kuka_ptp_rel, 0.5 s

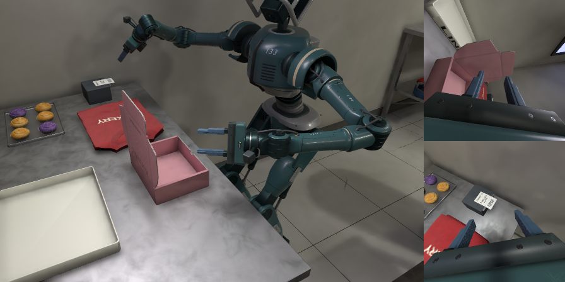R joints 76 58 -53 100 -142 115 64, 518 -459 1077, 33 -61 -72, -77 -61 17, 86. L joints 36 77 -36 101 -22 19 -11, 567 324 1074, 80 -61 -3, -21 -32 92, 45. Torso joints 354. Base. Camera 946 1012 1596, -43 -72 -55, -86 51 1

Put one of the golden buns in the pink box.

R: PTP_REL {A1 7.72, A2 -0.65, A3 -10.24, A4 -4.88, A5 2.20, A6 0.45, A7 3.87}
L: PTP_REL {A1 3.32, A2 0.33, A3 -2.48, A4 -0.25, A5 -6.64, A6 0.92, A7 -1.82}
